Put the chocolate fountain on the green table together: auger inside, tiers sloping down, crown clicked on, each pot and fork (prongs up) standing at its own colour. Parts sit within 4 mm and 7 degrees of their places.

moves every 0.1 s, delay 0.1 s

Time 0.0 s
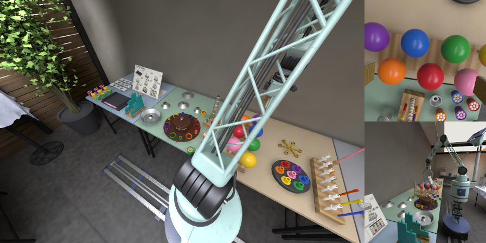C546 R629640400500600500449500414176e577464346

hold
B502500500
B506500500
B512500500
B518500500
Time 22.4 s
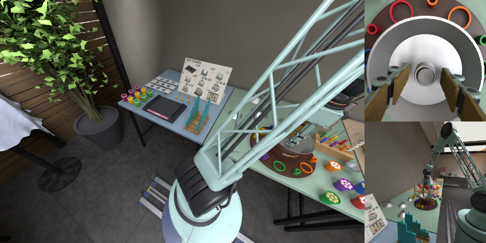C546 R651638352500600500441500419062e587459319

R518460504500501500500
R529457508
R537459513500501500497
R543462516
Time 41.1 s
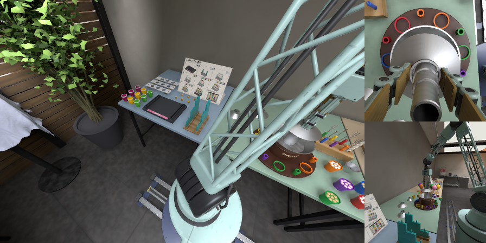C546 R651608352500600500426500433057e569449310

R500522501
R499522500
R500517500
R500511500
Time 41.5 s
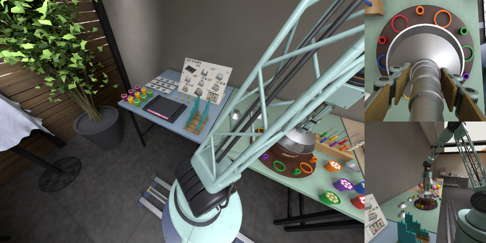C546 R651617352500600499426499433057e574452313

R500505500
hold
hold
R500500500500500500518
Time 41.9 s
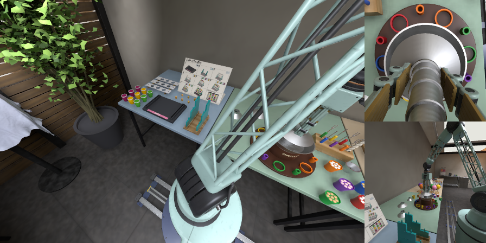C546 R651620352500600500426500433057e576453313

hold
hold
hold
hold
hold
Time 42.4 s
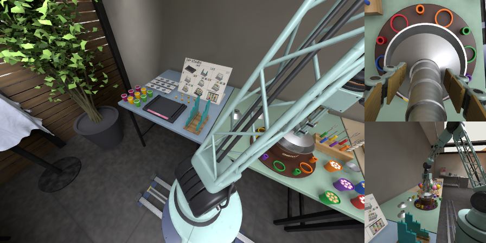C546 R651620352500600500426500433075e576453313

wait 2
R500492499
R502483498
R509475490
R518473483
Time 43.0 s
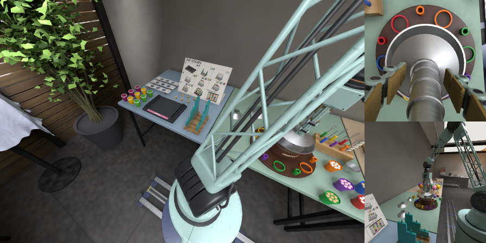C546 R651616351500600500426500433075e574452312

R530472476500501500500
R539474476500501500495
R546477481
R550478488499501500480
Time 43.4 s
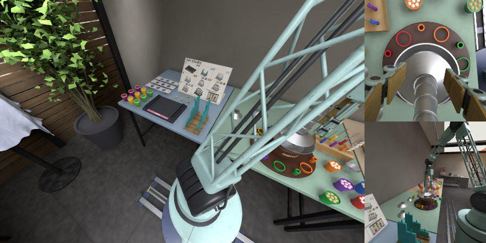C546 R662605343500600501425501434075e574451306

R552479494
R553481497499501499478
R554482500
R555483501499501499488
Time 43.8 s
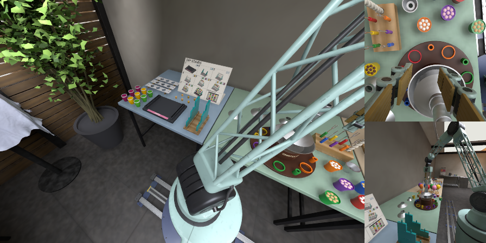C546 R686595340499600500424499435040e589457306

R556485503
R556487504
R556490505500501498500
R556493505
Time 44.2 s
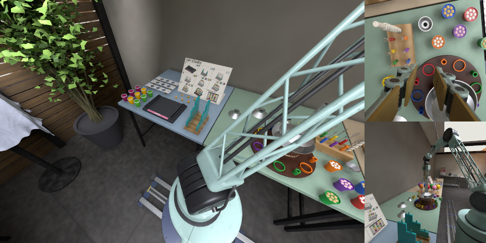C546 R709588340498600499424498435034e605468309

R556498506
R553502505
R544507505500501498500
R533512504
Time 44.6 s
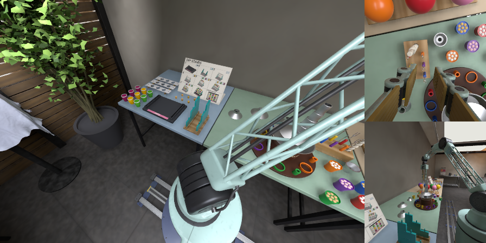C546 R731587342498600499423498436034e622482312

R519513503
R509512502
R503506501
hold
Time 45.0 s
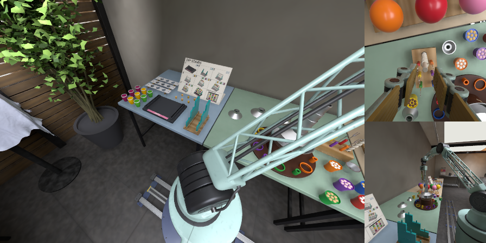C546 R738591343499600499423499436034e627486313

hold
hold
R499507500
R499514499
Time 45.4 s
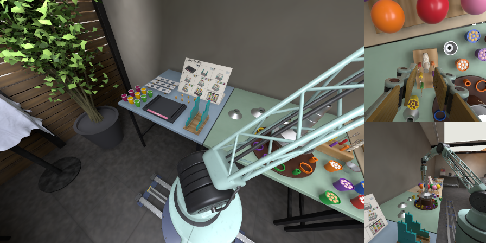C546 R738592343500600499423500436034e626485313

R499522499
R500523500
R500519500
R500512500
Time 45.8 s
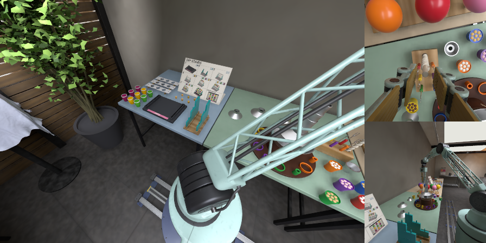C546 R737600343500600499423499436034e628487313

R500505500
R500502500
hold
R500500500500500500466
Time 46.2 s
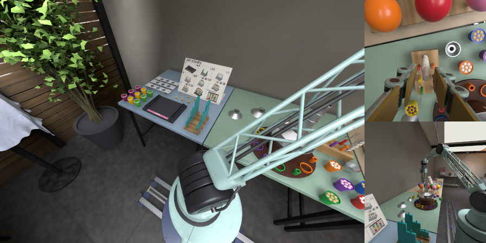C546 R738602343500600499423500436034e628487313

hold
hold
hold
hold
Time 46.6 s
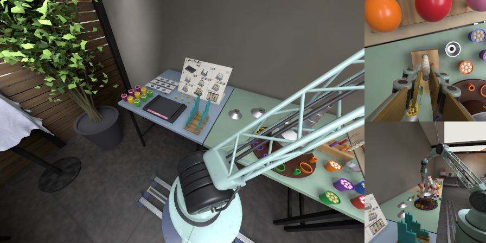C546 R738602343500600499423500436011e628487313

hold
hold
hold
R500492500
R500484500
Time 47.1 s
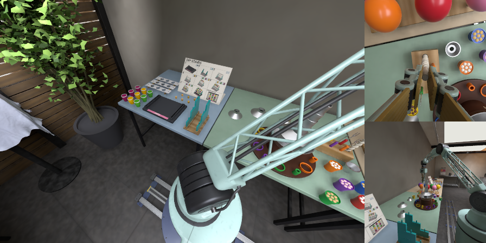C546 R738602343500600499423500436010e628487313

R499474500
R501469500
R502461498
R504456497500501500500
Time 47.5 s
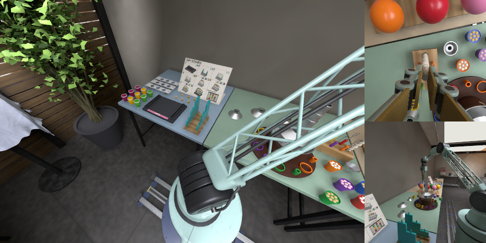C546 R738591343500600499423500436010e626485313

R505450496
R505446495
R499446496
R490447497500501500500
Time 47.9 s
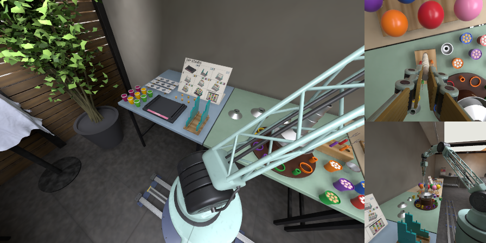C546 R739570341500600500422500437010e625484311

R477450500
R468453502
R460459504
R456465505
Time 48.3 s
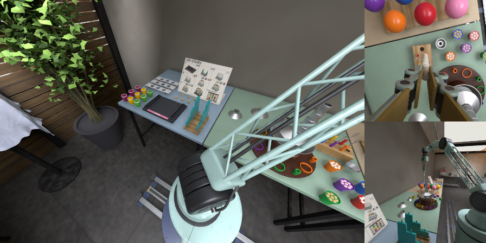C546 R727548342502600500422501438010e612473310

R453468506500501502500
R453470506
R452471506
R451471507
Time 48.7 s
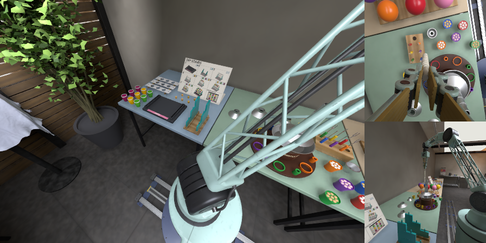C546 R707535344502600500421501439010e594461308

R450472507500501502500
R450473507
R451473507
R450473507
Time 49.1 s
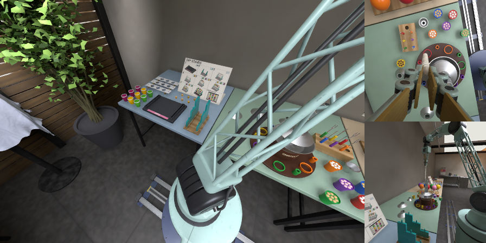C546 R687524347502600500421501439010e576451305

R450474507
R449476507500501502500
R450478507
R452481507
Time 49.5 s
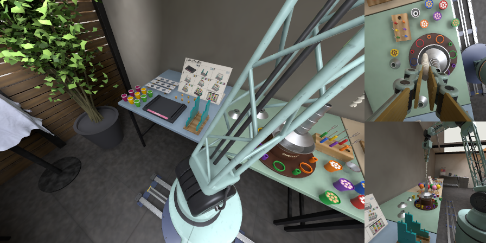C546 R666513350502600500420501440010e558445302

R459489506
R467498505
R481505503
R492508502
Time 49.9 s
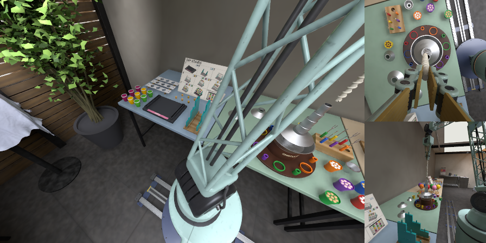C546 R652511352501600500420501440010e547442298

R499506501500501501500
R500502500
hold
R500500500
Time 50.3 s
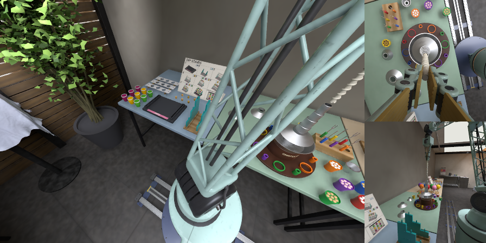C546 R651513352500600499419500441010e547442298

hold
R500505500
R500510500
R500514500
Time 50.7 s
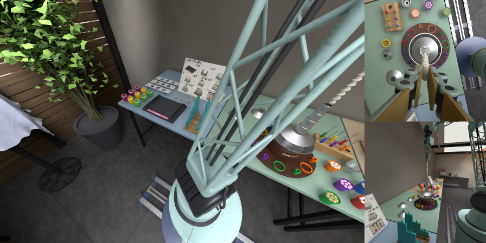C546 R651514352500600500419500441010e547442298

R499516500
R499525500
R500535500
R501543500
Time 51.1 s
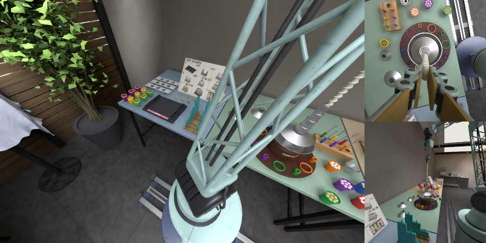C546 R651523352500600499419500441010e546441298

R500544500
R500545500
R499545500
R500545500
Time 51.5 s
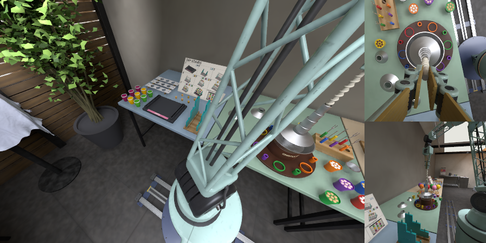C546 R651542352500600499419500441010e547442299

R500545500
R500544500
R499544500
R500539500
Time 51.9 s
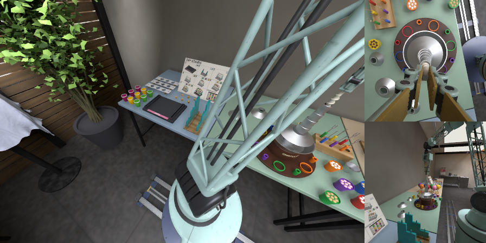C546 R651561352500600499419500441010e550443300

R500533500
R500522500
R500514500
hold
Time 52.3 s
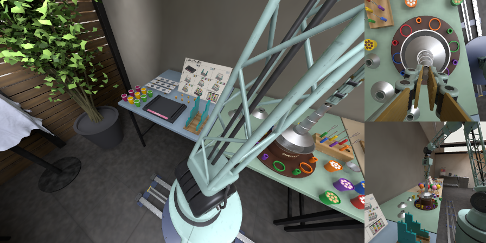C546 R651575352500600499419500441010e554444302

hold
hold
R500501500500500500523
hold
hold
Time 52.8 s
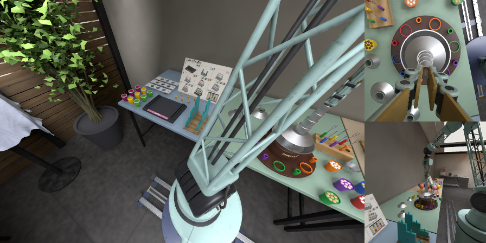C546 R651575352500600500419500441010e554444302

hold
hold
hold
hold
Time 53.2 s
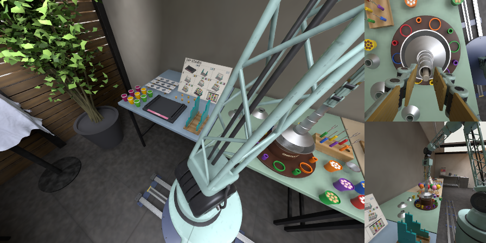C546 R651575352500600500419500441033e555444302

hold
R500492500
R499485501
R493484508
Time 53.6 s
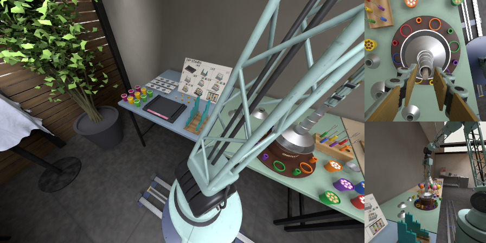C546 R651573352500600500419500441033e554444302

R488491519
R486503532
R487516542500501500500
R492528546
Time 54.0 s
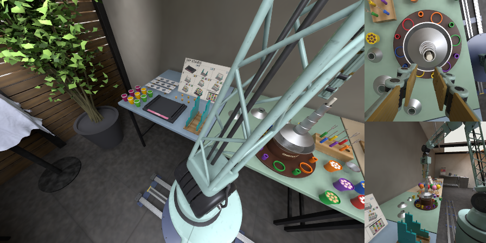C546 R646573364501600499419500441033e553444306

R496534545501501501511
R501537543
R504539542502500501520
R506540540502500500500
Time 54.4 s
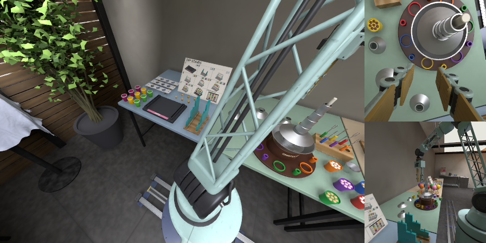C546 R645587382500600498419499442054e563449319

R506542540502501500512
R506542538
R508542539502501499506
R508542538
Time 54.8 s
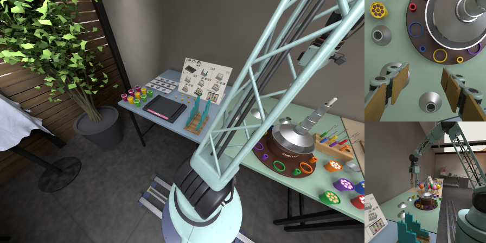C546 R648604398499600498418498443069e573458334

R507543538
R508543537
R508544537
R508544537503501499500
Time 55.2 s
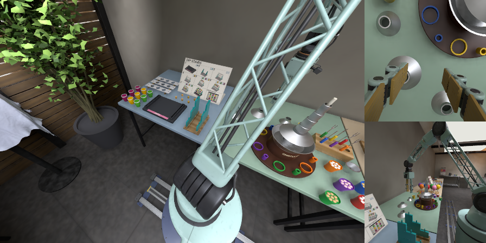C546 R651622414499600498418498443069e583469349

R508544536
R507543534502501499500
R507542532
R506538525
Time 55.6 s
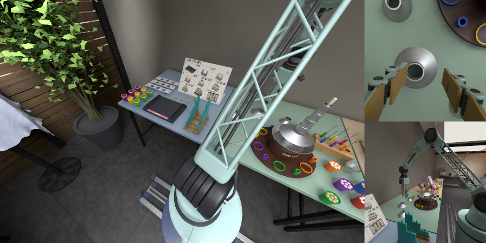C546 R653640428499600498417498444069e591481363

R504532517
R503522509
R502514504
R501507500
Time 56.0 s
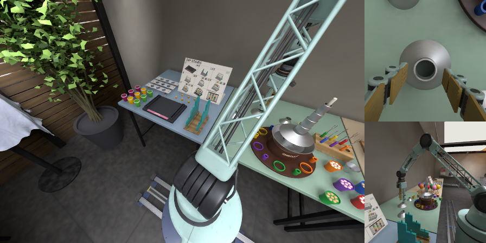C546 R654650434500600499417499444069e595488369

hold
hold
hold
R500504499
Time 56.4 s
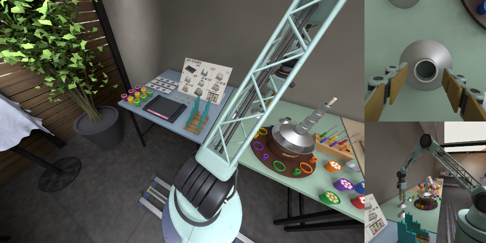C546 R655651433500600500417500444069e595488369

R499509499
R499514500
R499515500
R500512500
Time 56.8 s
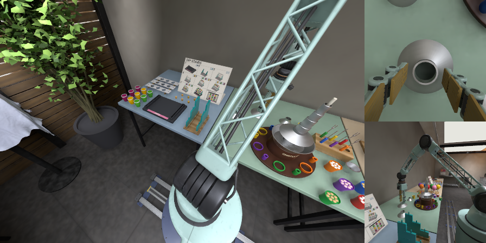C546 R654655433500600499417500444069e596489370

R500507500
R500503500
hold
R500500500500500500472
